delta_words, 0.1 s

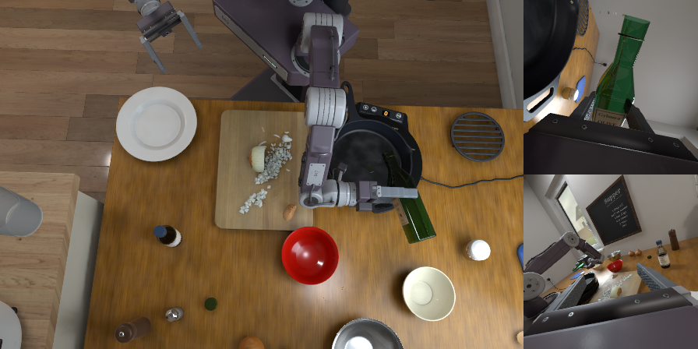R -220 943 611, 52 7 -85, -84 21 -50, 110. L 398 1011 228, 100 0 -4, 0 -100 0, 60. Camera 1224, 1 96 27, 100 -1 0

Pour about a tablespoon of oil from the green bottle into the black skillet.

R away 1 tipaway 0 L up 1 tipaway 0 close 10
